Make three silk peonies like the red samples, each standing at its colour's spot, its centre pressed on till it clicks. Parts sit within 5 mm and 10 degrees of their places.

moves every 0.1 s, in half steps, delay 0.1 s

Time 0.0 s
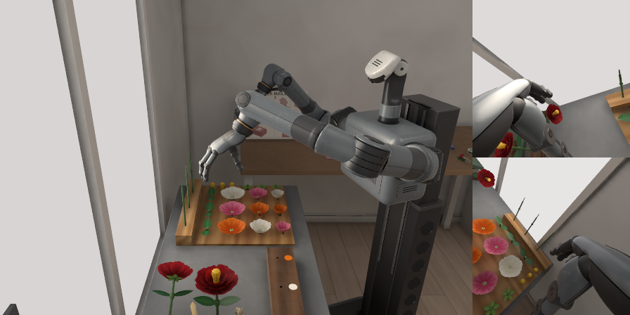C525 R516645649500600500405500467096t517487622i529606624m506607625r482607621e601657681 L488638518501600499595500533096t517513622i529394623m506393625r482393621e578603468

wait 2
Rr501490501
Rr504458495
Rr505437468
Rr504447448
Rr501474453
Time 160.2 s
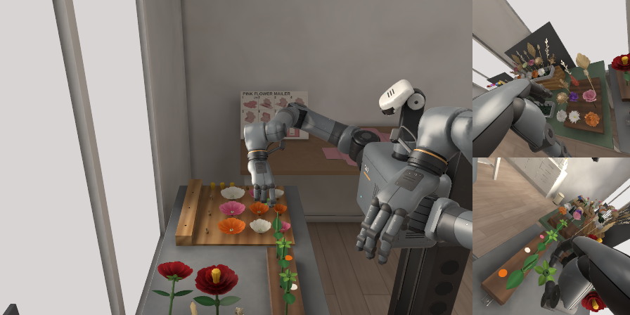C525 R523666517500600501512501401012t517526607i526567609m506544568r487541561e558628619 L568612399500600500580500560096t517513622i529394623m506393625r482393621e649626403

R501492479
hold
hold
hold
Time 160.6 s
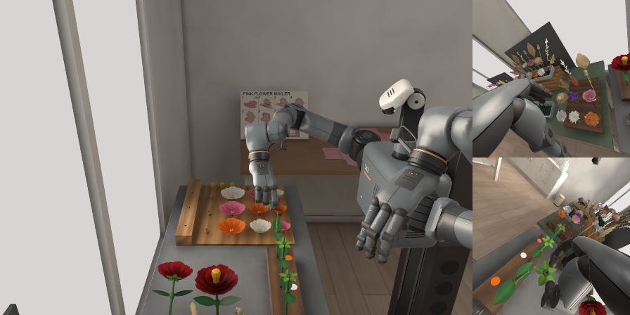C525 R523664512499600501513501401012t517526607i526567609m506544568r487541561e555627614 L568612399500600500580500560096t517513622i529394623m506393625r482393621e649626403

hold
R512506503
R521512508
R526516510
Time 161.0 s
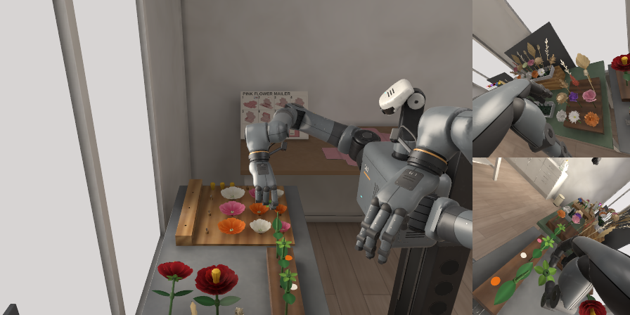C525 R524665512499600501513501401012t517526607i526567609m506544568r487541561e556628616 L568612399500600500580500560096t517513622i529394623m506393625r482393621e649626403

R529518509
R522518506
R511514501
R502512496
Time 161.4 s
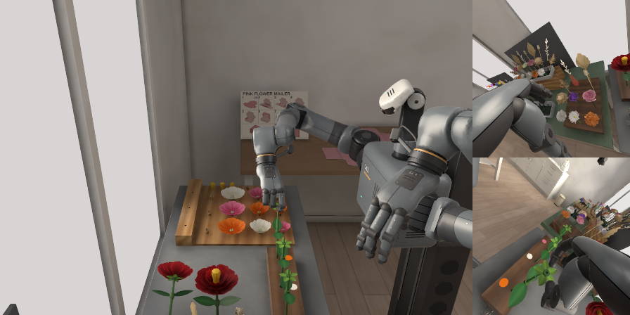C525 R529669514499600501513501401012t517526607i526567609m506544568r487541561e558628619 L568612399500600500580500560096t517513622i529394623m506393625r482393621e649626403

R498510495
R498506495
R497504496
R497504496
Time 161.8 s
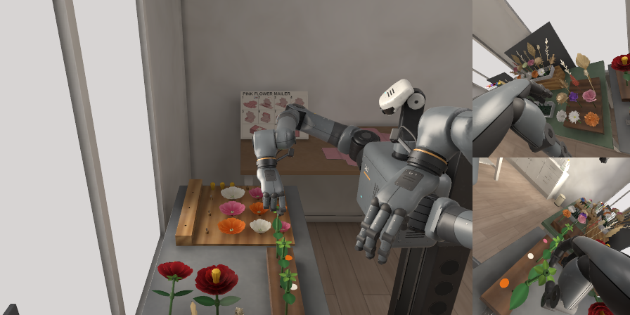C525 R529671513499600501513501401012t517526607i526567609m506544568r487541561e557629618 L568612399500600500580500560096t517513622i529394623m506393625r482393621e649626403

R499504497
R499504497
R499504497
R499504497
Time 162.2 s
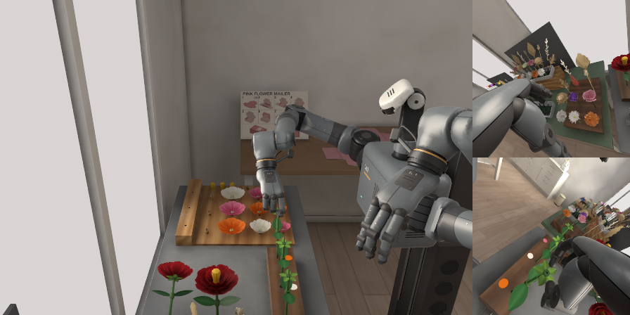C525 R529672512499600501513501401012t517526607i526567609m506544568r487541561e557630618 L568612399500600500580500560096t517513622i529394623m506393625r482393621e649626403

R501506498
R501508498
R503506499
hold
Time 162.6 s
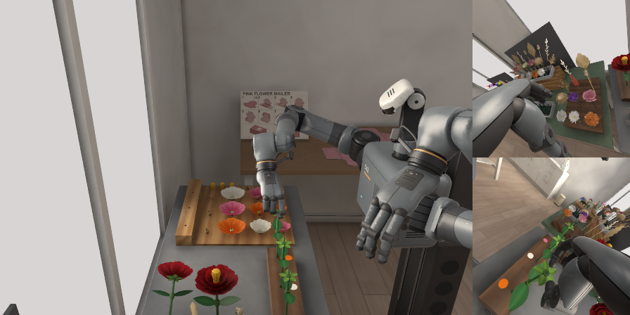C525 R529673512499600501513501401012t517526607i526567609m506544568r487541561e557630617 L568612399500600500580500560096t517513622i529394623m506393625r482393621e649626403

R500502500
hold
R500500500
hold
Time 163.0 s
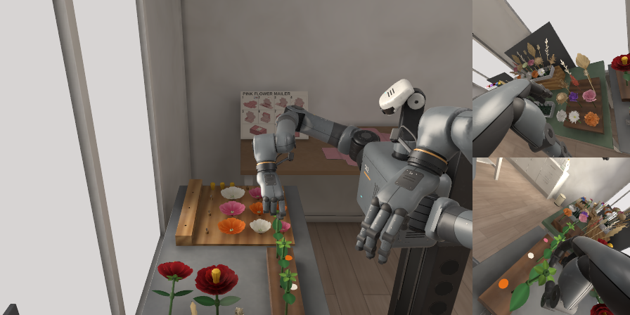C525 R529673512499600501513501401012t517526607i526567609m506544568r487541561e557630617 L568612399500600500580500560096t517513622i529394623m506393625r482393621e649626403

R505504503
R510508507
R510514507
R509516504e505498504
R505516503t502503500i500497498m500501499r500501499
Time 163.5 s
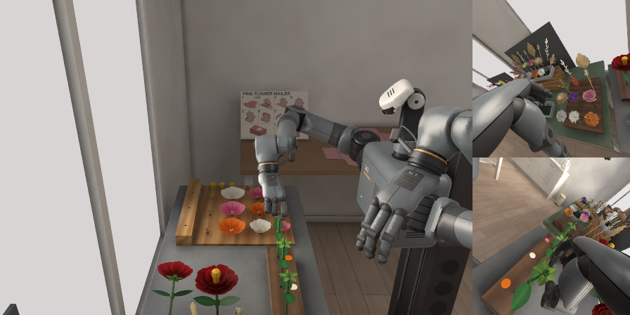C525 R531675513499600501513501401012t517526607i526567609m506544568r487541561e557631619 L568612399500600500580500560096t517513622i529394623m506393625r482393621e649626403

R502512501t501502500m500500499
R500508500t500501500i500499500m500499500r500500499
R500504500t499500500i500501501m500499501r500499501
Rt500499499i500502501
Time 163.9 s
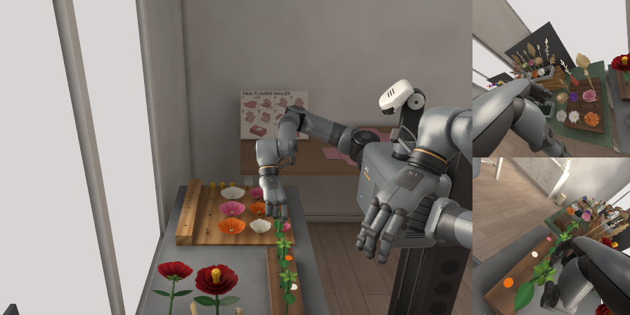C525 R531678513499600501513501401013t517526608i526566608m506544567r487542560e558631619 L568612399500600500580500560096t517513622i529394623m506393625r482393621e649626403

Rt500497500i500503500
Rt500496500i500504500r500500501
Rt500491501i501508500m500500504r500500503
Rt500493500m500500505r500499504
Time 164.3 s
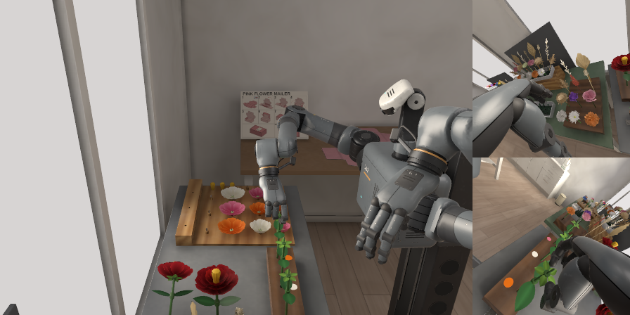C525 R531678513499600501513501401016t517524608i526569609m506543568r487541561e558631619 L568612399500600500580500560096t517513622i529394623m506393625r482393621e649626403

Rm500501505r500499504
Rm500501503r500500503
Rm500500502
hold
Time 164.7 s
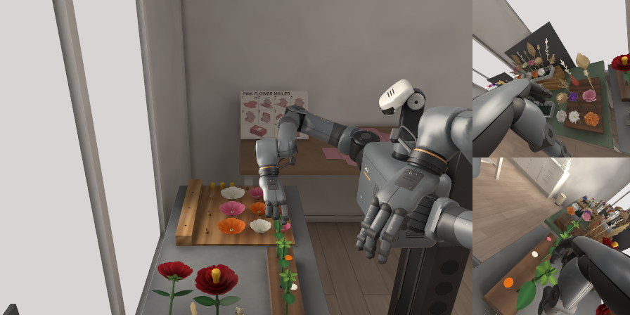C525 R531678513499600501513501401026t517517608i527576609m506544573r487540565e558631619 L568612399500600500580500560096t517513622i529394623m506393625r482393621e649626403

Rm500500501r500500501
hold
hold
hold
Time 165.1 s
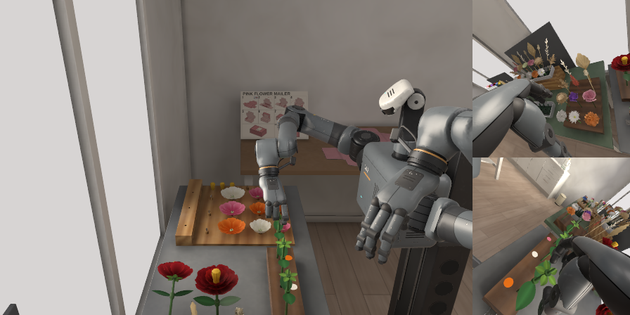C525 R531678513499600501513501401026t517517608i527576609m506544575r487540567e558631619 L568612399500600500580500560096t517513622i529394623m506393625r482393621e649626403

R500486500
R500470500503504499500
R500452500506510496500
R496438503510516494500
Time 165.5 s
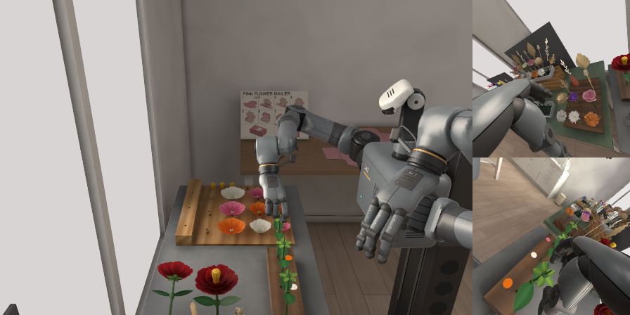C525 R531675513500600502512502401026t517517608i527576609m506544575r487540567e558630619 L568612399500600500580500560096t517513622i529394623m506393625r482393621e649626403

R484440519512520493500
R468450538513522491500
R457458553513524491500e513472504
R453464562515524492500
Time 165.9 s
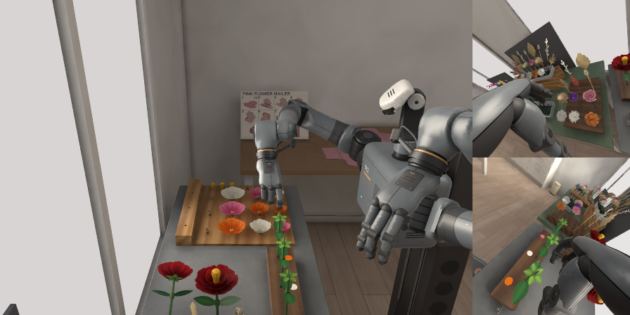C525 R527662519507599511496511401026t517517608i527576609m506544575r487540567e559622618 L568612399500600500580500560096t517513622i529394623m506393625r482393621e649626403

R459470553512518493500
R468476543509512495500
R478484527505506498500
R488492516
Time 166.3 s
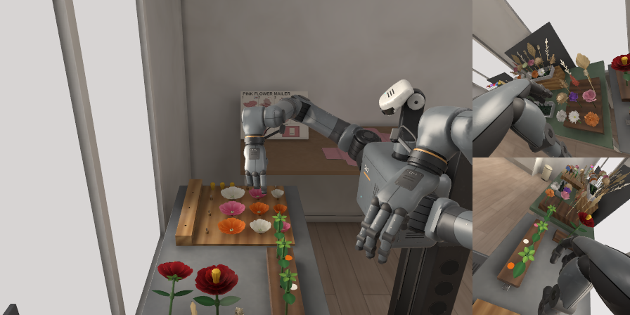C525 R519656529513598517485518403026t517517608i527576609m506544575r487540567e561620619 L568612399500600500580500560096t517513622i529394623m506393625r482393621e649626403

R494496508
hold
hold
R501500498500502500500
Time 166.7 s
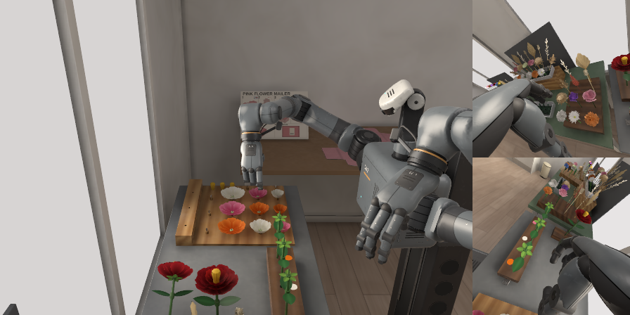C525 R517655531513598517485519403026t517517608i527576609m506544575r487540567e561620619 L568612399500600500580500560096t517513622i529394623m506393625r482393621e649626403

hold
hold
hold
Rt500498503i500503505m500500504
Rt500491511i501513512m500505522
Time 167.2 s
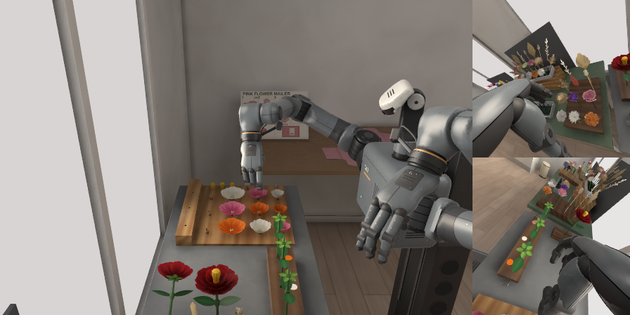C525 R518655531513598517484519403026t517517608i527576609m506544575r487540567e561620619 L568612399500600500580500560096t517513622i529394623m506393625r482393621e649626403

Rt500480515i502523514m500529543
Rt500474511i502525509m500552544
Rm500553527
Rm500539508
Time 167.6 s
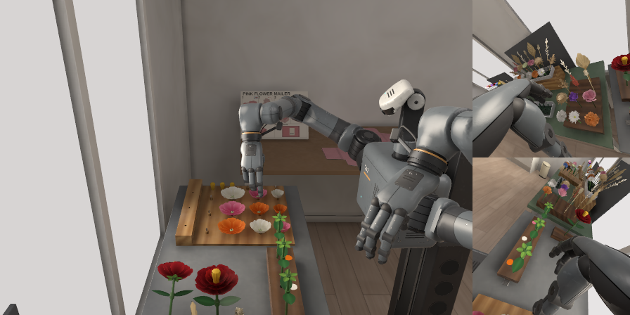C525 R518655531513598517484519403080t517494623i529602624m506579622r487540567e561620619 L568612399500600500580500560096t517513622i529394623m506393625r482393621e649626403

Rt500496499i500502500m500519500
hold
hold
R494508508t500502501i500498501m500497500
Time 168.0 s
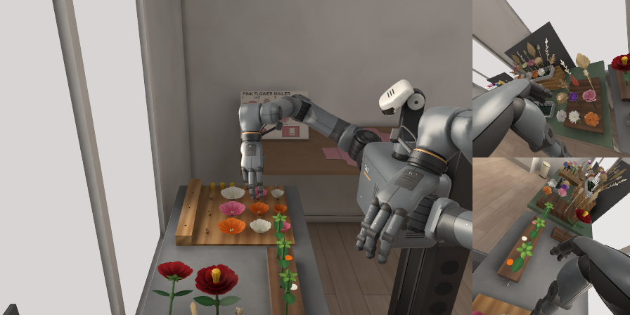C525 R518655531513598517484519403096t517488622i529606624m506606625r487540567e561620619 L568612399500600500580500560096t517513622i529394623m506393625r482393621e649626403

R487516518503502499500t500508502i499493501m500491500
R475530534505508498500t500512502i499488501m500488500
R464542547509514495500t500513501i499488500m500488500
R460548552513522491500i499489500m500488500
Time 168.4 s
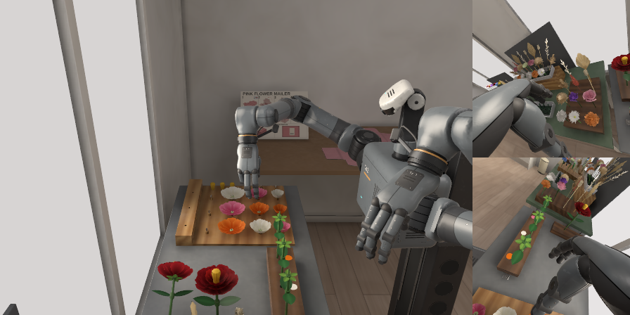C525 R514660536515597519480522404084t517495624i528595625m506597625r487540567e561622620 L568612399500600500580500560096t517513622i529394623m506393625r482393621e649626403

R460548552516526490500i499489500m500488500e496504498
R458548551518528491500i499488500m500488500e495502496
R460546552518528491500t500502498i499489500m500488500
R460546552518530491500t500508499i499489500m500488500
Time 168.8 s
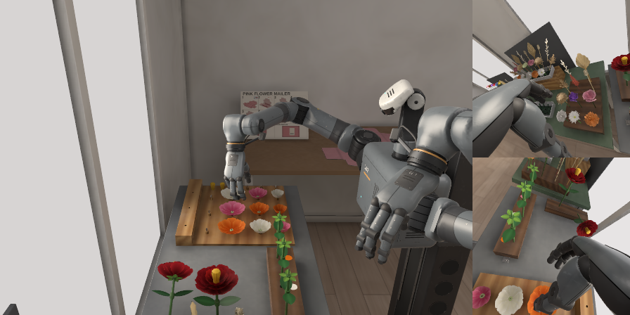C525 R505670547526593527465535413062t517503624i527581625m506582625r487540567e561623620 L568612399500600500580500560096t517513622i529394623m506393625r482393621e649626403

R460548552518530491500t500510500i499488500m500488500
R460548552519528489500t500511500i499488500m500488500
R458548551518528491500t500511500i499494500m500495500
R458548551518528491500t500511500i500496500m500496500
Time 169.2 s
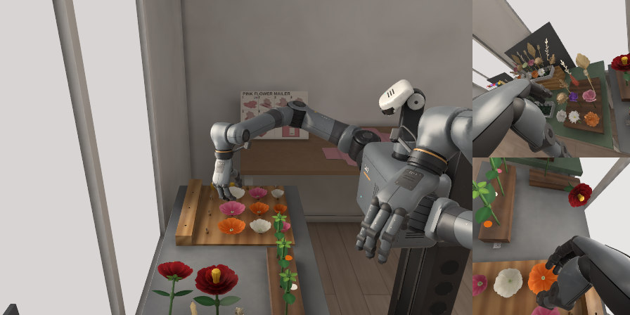C525 R495681560542585532449551431034t517516624i525567625m506567625r487540567e557627617 L568612399500600500580500560096t517513622i529394623m506393625r482393621e649626403

R460548552518528491500t500511500
R461548552519528489500t500501500i500498500m500498500
R460548552518530491500t500503499i500497499m500496499r500500498e475514468
R460548552518528491500t500504500i500500499m500499500r500499500
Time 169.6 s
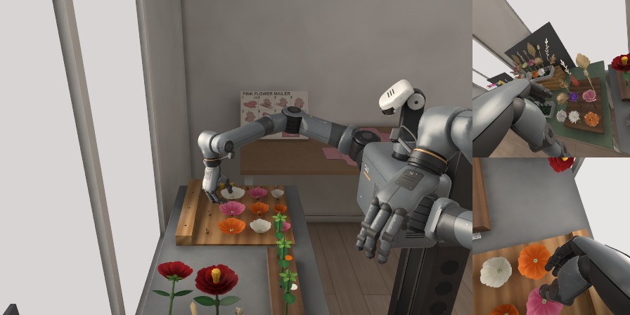C525 R488690570554578532441562447025t517523624i525565625m506565625r487540567e554631613 L568612399500600500580500560096t517513622i529394623m506393625r482393621e649626403

R460546552518528491500t500505499i500499499m500499499r500500499
R463546549517524493500t500505499i500499499m500499499r500500498
R465546545514520494500t499500500i500502501m500501500r500500501
R472542535509514495500t500503500i500501500m500499500r500500501
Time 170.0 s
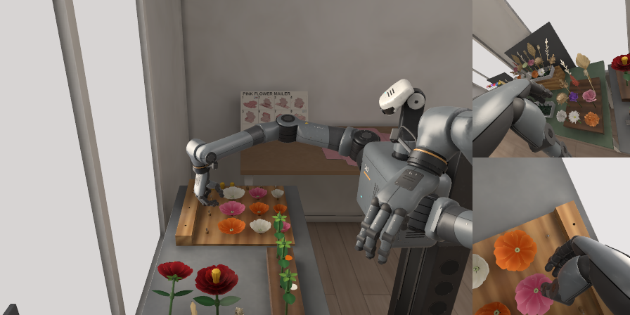C525 R479701582566569529437572470018t517528623i525564624m506563624r487540565e547638601 L568612399500600500580500560096t517513622i529394623m506393625r482393621e649626403

R481538526505508498500t500503500i500500501r500501498
R488528516504504500500t500501500i500500501m500501500r500500501
R494518508i500500501m500502501r500500501
R498508504
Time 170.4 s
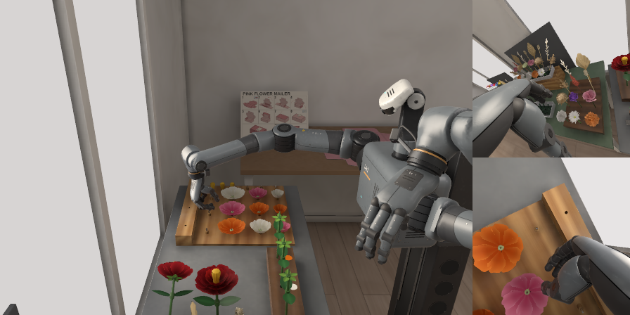C525 R476707586568568528437574475018t517530623i525565625m506564624r487540566e544643595 L568612399500600500580500560096t517513622i529394623m506393625r482393621e649626403

R499502502i500500499
hold
hold
R504510502
R507524503
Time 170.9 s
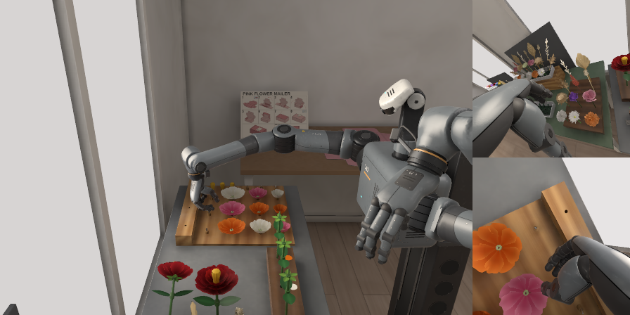C525 R476707586568568528437573475019t517529623i525565624m506565625r487540567e544643595 L568612399500600500580500560096t517513622i529394623m506393625r482393621e649626403

R511534505
R517538506498500499500
R525534508
R528524511t500501501i500499501m500497500e516492541
